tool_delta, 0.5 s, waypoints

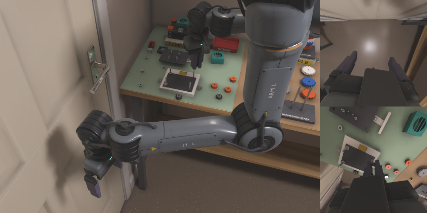R 133 773 953, 0 100 0, 93 0 37, 11. L -147 782 475, 0 100 0, 47 0 88, 94. Base. Camera 852, 0 72 69, 100 0 0

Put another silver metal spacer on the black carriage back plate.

R494491502500500492489 L500500500
